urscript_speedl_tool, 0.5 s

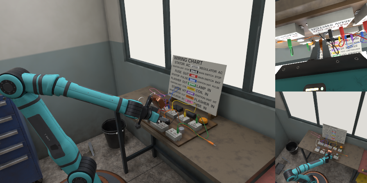R 87 577 943, 68 58 44, -54 0 84, 10. Base. Camera 658, -4 39 92, 100 10 0

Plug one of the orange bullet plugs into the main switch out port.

speedl(in_tool([0.030, 0.001, 0.021, 0.00, -0.01, 0.00]), a=5)
rq_move(255)
set_base([0.000, 0.000, 0.000])
